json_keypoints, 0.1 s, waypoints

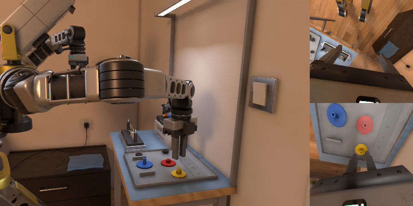R 441 -381 874, 0 0 -100, 100 9 0, 24. L 292 137 1064, 0 0 -100, 0 100 0, 110. Base. Camera -40 -886 1168, 59 79 -18, 80 -59 3
{"right": {"points": [441.3, -380.7, 993.8, 419.1, -382.7, 873.9, 462.9, -378.7, 873.8]}, "left": {"points": [291.9, 137.1, 1183.7, 291.7, 202.0, 1063.6, 292.0, 72.0, 1063.7]}, "base": [0.0, 0.0, 0.000]}

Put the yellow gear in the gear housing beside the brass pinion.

{"right": {"points": [440.1, -386.5, 971.8, 418.4, -388.2, 851.8, 462.3, -384.5, 851.9]}, "left": {"points": [292.0, 137.0, 1183.7, 291.9, 201.9, 1063.7, 292.1, 71.9, 1063.7]}, "base": [-0.5, 0.1, 0.000]}
